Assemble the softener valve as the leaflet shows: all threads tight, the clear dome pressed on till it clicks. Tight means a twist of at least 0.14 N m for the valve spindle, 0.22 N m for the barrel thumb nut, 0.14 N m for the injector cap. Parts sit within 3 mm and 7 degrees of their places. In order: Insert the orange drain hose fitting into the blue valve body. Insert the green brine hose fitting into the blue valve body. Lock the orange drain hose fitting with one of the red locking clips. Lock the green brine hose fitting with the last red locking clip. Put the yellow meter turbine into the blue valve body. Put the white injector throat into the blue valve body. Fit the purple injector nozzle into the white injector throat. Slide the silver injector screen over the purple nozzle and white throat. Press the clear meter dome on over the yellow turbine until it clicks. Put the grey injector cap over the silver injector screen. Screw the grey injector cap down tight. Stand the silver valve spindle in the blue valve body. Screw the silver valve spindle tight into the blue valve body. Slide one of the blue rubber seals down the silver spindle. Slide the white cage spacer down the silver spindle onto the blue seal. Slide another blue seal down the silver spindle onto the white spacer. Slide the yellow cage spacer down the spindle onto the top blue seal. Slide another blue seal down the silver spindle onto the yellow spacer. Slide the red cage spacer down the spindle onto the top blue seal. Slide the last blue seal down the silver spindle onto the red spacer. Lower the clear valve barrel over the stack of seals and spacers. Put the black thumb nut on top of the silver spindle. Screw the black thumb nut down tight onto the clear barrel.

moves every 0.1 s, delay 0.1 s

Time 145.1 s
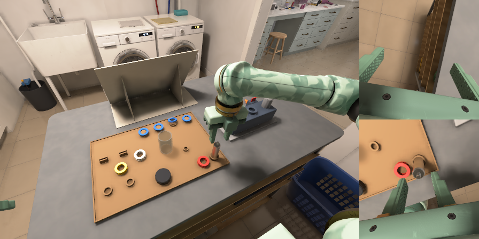C544 R533603334500600501597500526040e603552316 L377614280481591538590500543110e376570188 E475544

R499521500
R500522500
R501520500
R501516499
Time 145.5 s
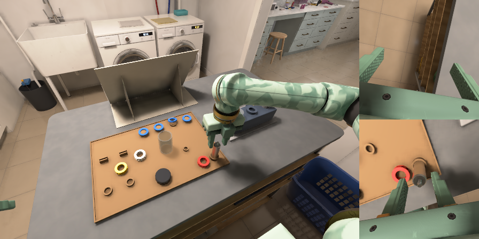C544 R532611334500600500597500525040e603556316 L377614280481591538590500543110e376570188 E475544

R500509499
R500503500500500500476
hold
hold
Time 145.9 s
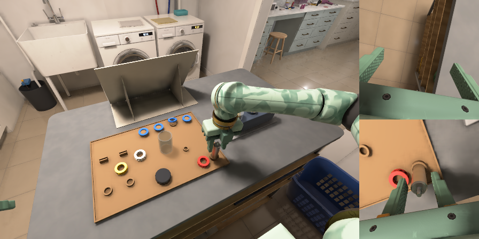C544 R532615334500600500597500525035e603557315 L377614280481591538590500543110e376570188 E475544

hold
R500498499
R500491499500500500492
R501482501500499500500
R508472508500493501500
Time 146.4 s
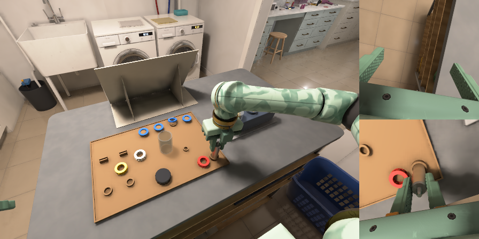C544 R532614333500600500597500525023e603557315 L377614280481591538590500543110e376570188 E475544

R516464517500485501500
R526460526500477500500
R532460533500471500500
R535462536500468500500
